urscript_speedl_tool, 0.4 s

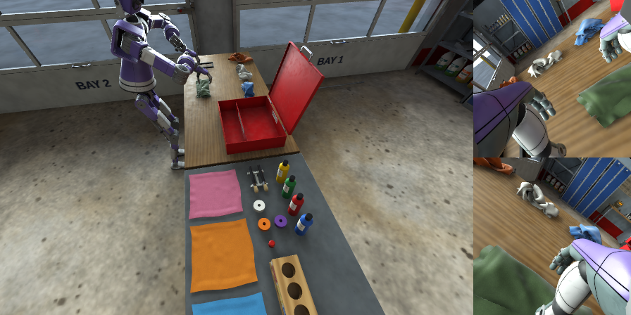R -272 814 1485, -1 100 -1, 99 1 17, 66, tips 15 6 125, 21 88 125, 4 87 125, -13 88 122. L -376 767 1672, 0 100 0, -98 0 -18, 50, tips 15 -14 124, 21 -79 125, 4 -79 125, -12 -80 121. Base. Camera 1734, -1 76 64, 100 2 0

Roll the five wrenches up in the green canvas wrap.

speedl(in_tool([0.015, 0.007, 0.032, 0.00, 0.00, 0.00]), a=5) # right
rq_move(75) # right
set_thumb([0.000, 0.000, 0.000]) # right
set_index([0.000, 0.003, 0.000]) # right
set_middle([0.000, 0.003, 0.000]) # right
set_ring([0.000, 0.003, 0.000]) # right
speedl(in_tool([-0.006, 0.002, 0.001, 0.00, 0.00, 0.00]), a=5) # left
rq_move(122) # left
set_thumb([0.000, 0.000, 0.000]) # left
set_index([0.000, 0.000, 0.000]) # left
set_middle([0.000, 0.000, 0.000]) # left
set_ring([0.000, 0.000, 0.000]) # left
set_base([0.000, 0.000, 0.000])
